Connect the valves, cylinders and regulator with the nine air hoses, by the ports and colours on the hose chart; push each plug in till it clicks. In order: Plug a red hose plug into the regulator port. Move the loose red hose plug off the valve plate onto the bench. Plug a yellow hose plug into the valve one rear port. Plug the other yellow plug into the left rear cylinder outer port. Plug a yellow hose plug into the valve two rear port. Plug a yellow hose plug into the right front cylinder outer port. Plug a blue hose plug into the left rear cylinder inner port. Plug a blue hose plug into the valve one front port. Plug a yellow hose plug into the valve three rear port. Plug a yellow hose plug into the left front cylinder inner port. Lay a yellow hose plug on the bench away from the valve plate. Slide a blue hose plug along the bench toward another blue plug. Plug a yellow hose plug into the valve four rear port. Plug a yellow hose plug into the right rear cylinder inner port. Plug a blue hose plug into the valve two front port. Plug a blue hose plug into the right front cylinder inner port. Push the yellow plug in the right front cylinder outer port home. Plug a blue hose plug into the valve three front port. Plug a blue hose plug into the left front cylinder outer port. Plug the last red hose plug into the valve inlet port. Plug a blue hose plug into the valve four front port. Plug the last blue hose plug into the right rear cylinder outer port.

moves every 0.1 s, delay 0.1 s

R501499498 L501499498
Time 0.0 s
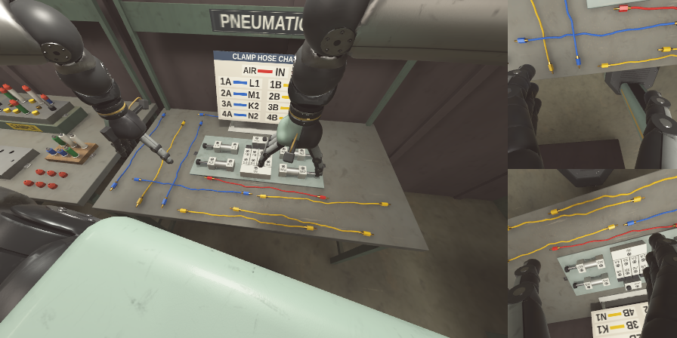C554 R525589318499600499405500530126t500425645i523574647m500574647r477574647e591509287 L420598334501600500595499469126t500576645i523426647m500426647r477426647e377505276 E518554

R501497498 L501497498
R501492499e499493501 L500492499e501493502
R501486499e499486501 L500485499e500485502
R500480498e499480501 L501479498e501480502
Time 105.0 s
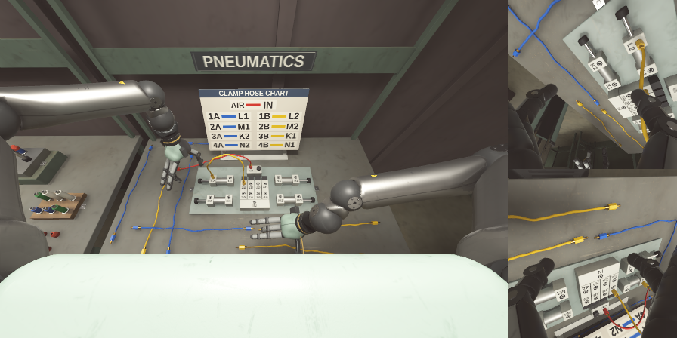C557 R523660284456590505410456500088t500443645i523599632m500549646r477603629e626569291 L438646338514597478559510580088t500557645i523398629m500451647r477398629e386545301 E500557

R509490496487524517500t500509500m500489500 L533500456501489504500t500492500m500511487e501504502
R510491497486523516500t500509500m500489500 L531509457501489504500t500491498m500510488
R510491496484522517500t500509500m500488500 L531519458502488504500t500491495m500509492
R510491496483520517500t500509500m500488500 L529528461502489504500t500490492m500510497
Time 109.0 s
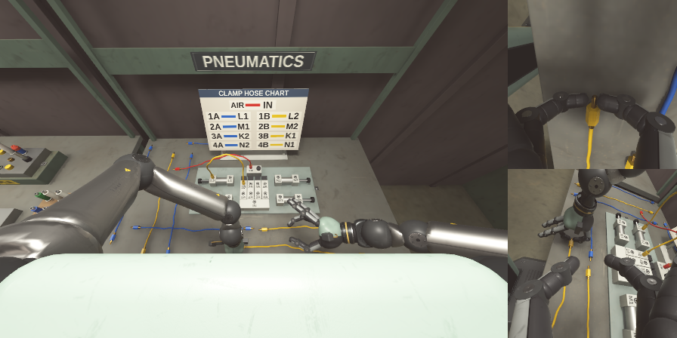C557 R535648281413547511491461592030t500475645i523601631m500522647r477603629e646560248 L483704276501600493495507600007t500514629i523397629m500489631r477397629e422596307 E500557

Lt500496500m500505500
Lt500501500m500503500
Lt500494495i500503502m500511492r500502501
Lt500487490i500506505m500521483r500504504
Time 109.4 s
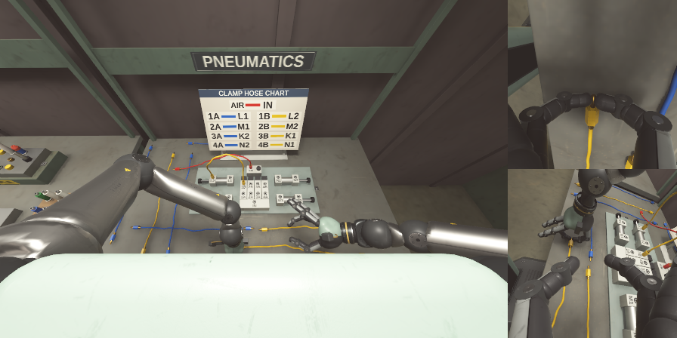C557 R535648281413547511491461592030t500475645i523601631m500522647r477603629e646560248 L483704276501600493495507600002t500512629i523398629m500492631r477397629e422596307 E500557

Lt500482486i500506505m500526476r500506505
R495500499 L499498499i500506505m500525479r500506505
R476502502 L498488500t500483488i500506505m500526479r500506505
R456504505 L496477501i500507505r500506505e497485508
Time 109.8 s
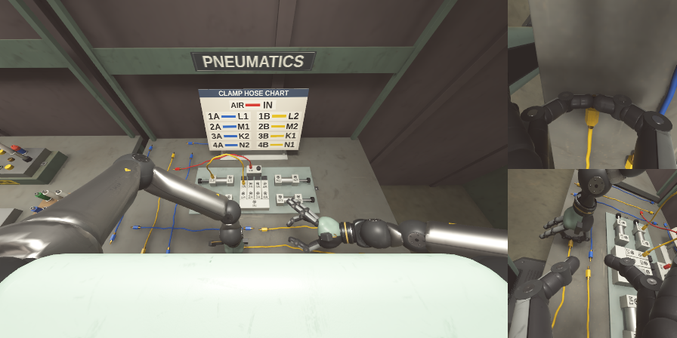C557 R533649281413547511491461592030t500475645i523601631m500522647r477603629e646561248 L483703276501600493495507600000t500510627i523405635m500494629r477404635e422595307 E500557

R446504507e481532550 L489471505501500499500t500483488i500507504m500527478r500507505
R446504507e476533549 L481470510501500497500i500507504r500505503
R447505506e472533545 L471469515501501495500i500507504r500503502
R445505505e467535542 L463468518502501494500t500483487i500507504r500503502
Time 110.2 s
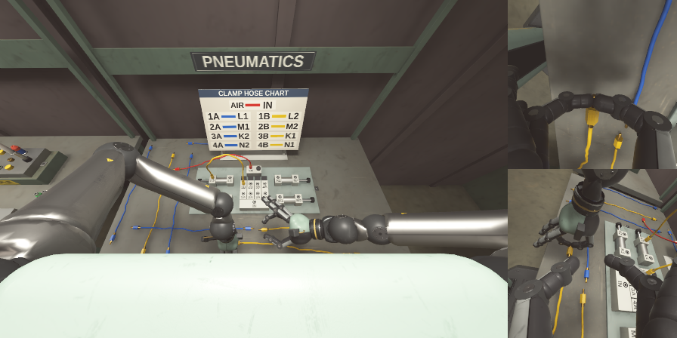C557 R510651284412547511491462592030t500475645i523601631m500522647r477603629e638573267 L477691279504600494495506600000t500510628i523413640m500494630r477411640e415587309 E500557

R445504506e463533539 L460468520503501494500i500507504m500527477r500505503
R447505505e460531536 L460468520502501494500i500506503r500503502
R448504506e458528532 L462468520502501494500
R448505506e455527529 L465471519502501494500
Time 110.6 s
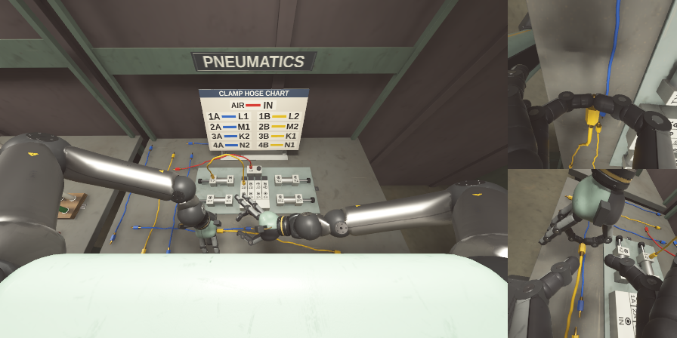C557 R487654287413547511491462592030t500475645i523601631m500522647r477603629e623588284 L461677289513599498497502600000t500510628i523421645m500494630r477414642e390571301 E500557

R449505506e453524526 L479482512
R452504505e455520521 L493494504501500498500
R471502503e472511512 Li500501500r500499499
R491500501
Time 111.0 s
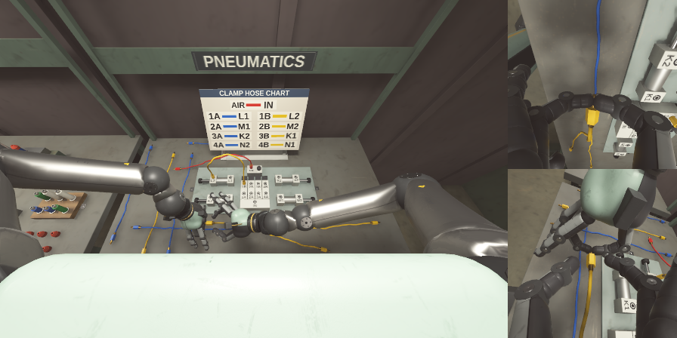C557 R466656290413547511491462592030t500475645i523601631m500522647r477603629e604599295 L454670294518598500498500600000t500510628i523422645m500494630r477414642e377563289 E500557

L502499498500500501500
Lr500502501
hold
Lr500504502
